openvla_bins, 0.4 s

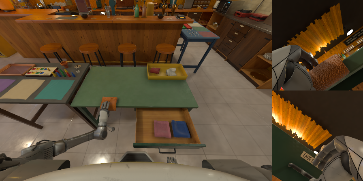R 234 503 647, 0 -51 86, 0 -86 -51, 30, tips 15 28 134, 25 74 135, 6 74 135, -11 75 131. L -248 144 823, 1 -45 89, 0 89 45, 61, tips 12 -13 134, 25 -90 135, 7 -91 135, -12 -89 131. Base. Head 0 50. Camera 1516, 0 -64 -77

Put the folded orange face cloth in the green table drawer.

128 128 128 128 128 128 73 128 128 128 128 128 128 128 128 128 128 128 128 127 125 120 130 128 128 115 129 119 127 128 133 128 128 130 128 128 131 128 128 128 128 128 128
